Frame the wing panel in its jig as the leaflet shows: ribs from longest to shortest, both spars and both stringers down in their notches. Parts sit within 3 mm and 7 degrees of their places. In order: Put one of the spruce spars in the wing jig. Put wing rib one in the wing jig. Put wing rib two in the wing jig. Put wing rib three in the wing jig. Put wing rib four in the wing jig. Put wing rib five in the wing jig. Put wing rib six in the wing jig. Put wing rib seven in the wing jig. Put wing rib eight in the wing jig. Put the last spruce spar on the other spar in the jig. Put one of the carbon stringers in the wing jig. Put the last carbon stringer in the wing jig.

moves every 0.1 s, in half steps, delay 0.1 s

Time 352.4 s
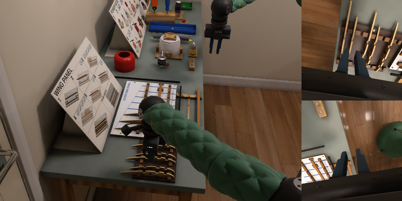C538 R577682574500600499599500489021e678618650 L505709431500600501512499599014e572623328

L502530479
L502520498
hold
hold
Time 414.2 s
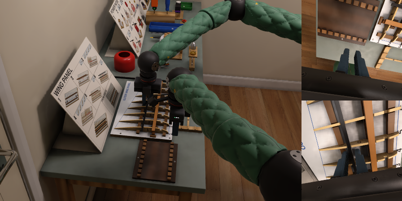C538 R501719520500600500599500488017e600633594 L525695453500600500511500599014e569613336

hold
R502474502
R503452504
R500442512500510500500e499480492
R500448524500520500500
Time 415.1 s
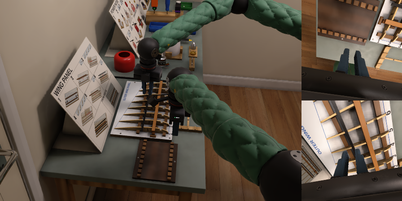C538 R500707527500600500595500470017e604627598 L526695453500600500511500599014e569613336

R500496555500538500500
R499496551500538500500
R499496553500538500500
R500498555500538500500e503504506
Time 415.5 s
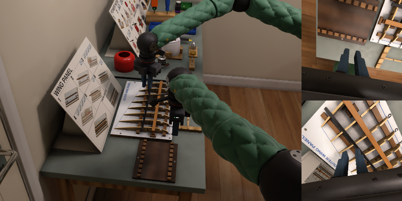C538 R500707538500600500583500444017e607626602 L525695453500600500511500599014e569613336

R499498553500536500500
R499496553500538500500
R500496555500538500500
R499496553500538502500
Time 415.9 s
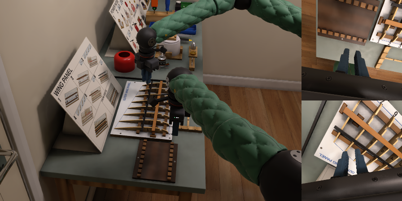C538 R499707549500600500565500424017e610625606 L525695453500600500511500599014e569613336

R499496553500538502500
R499496553500536500500
R500498555500538500500
R499498553500538500500
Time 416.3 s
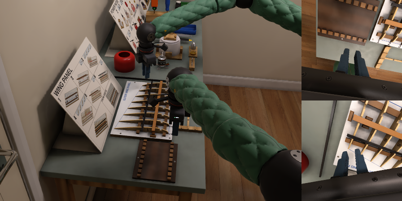C538 R498706560500600500542500409017e613625610 L525695453500600500511500599014e569613336

R499498553500538500500
R499500553500538500500
R501508553500538500500
R500518547500538500500
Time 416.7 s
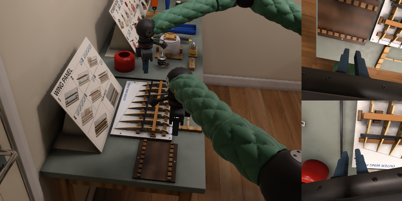C538 R497707571500600500515500401017e616625613 L525695453500600500511500599014e569613336

R501534530500532500500e486522490
R501544514500526500500e481526485
R501542506e481532487
R502534502
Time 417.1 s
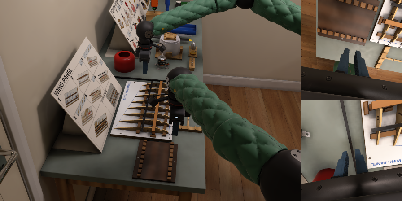C538 R497714578500600500491500400017e616627613 L525695453500600500511500599014e569614336

R502518502500500502500
hold
hold
hold
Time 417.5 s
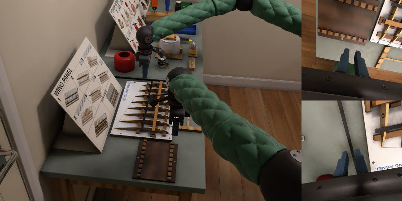C538 R497719578500600500489500401017e616630614 L525695453500600500511500599014e569613336

hold
hold
R502508502
R502520502
R502522502
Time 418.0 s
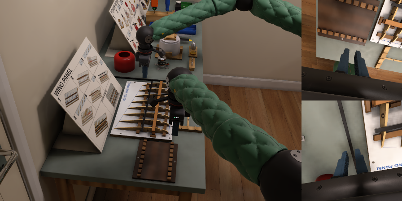C538 R497719578500600500489500401017e615630614 L525695453500600500511500599014e569613336

R502518500
R502510500
R504506499
R502500502
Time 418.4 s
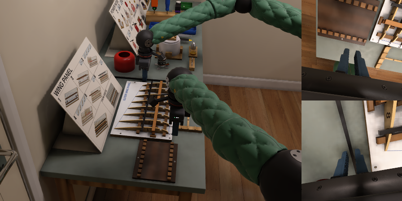C538 R497724578500600500489500401017e615632613 L525695453500600500511500599014e569613336

R502500502500500500483
hold
hold
hold
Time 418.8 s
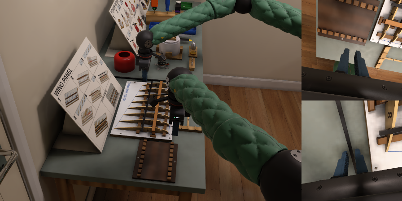C538 R497725578500600500489500401016e615633613 L525695453500600500511500599014e569613336

hold
hold
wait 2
R502472502
R502446502500502500500
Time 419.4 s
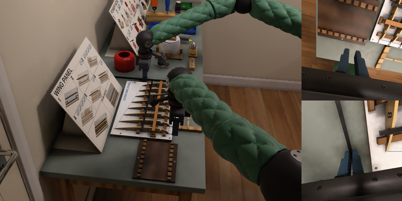C538 R497724578500600500489500401006e615633613 L525695453500600500511500599014e569613336

R504428499500504500500
R506428497500506500500
R507436484500518500500
R513454469500532500500
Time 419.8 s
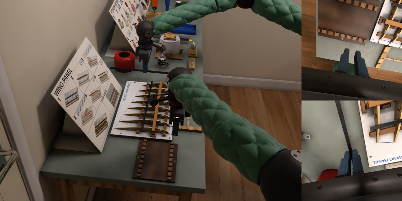C538 R497710578500600500485500401006e617627614 L526695452500600500511500599014e569613336

R519472456500538500500e484482478
R521484449500540498500
R523492445500540498500
R523496445500540500500
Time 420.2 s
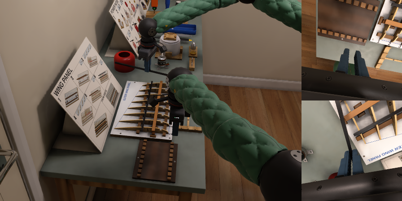C538 R501705568500600500458500409006e617620612 L525695452500600500511500599014e569614336

R523498447500538500500
R523496445498540500500
R522496443498540500500
R522496443500540500500
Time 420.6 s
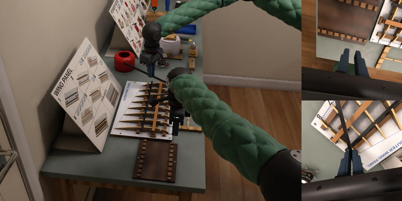C538 R505705556500600500434500425006e616617610 L525695453500600500511500599014e569613336

R522498443500538500500
R521496445500538500500e481488471
R523496447500538500500
R523496445500540500500
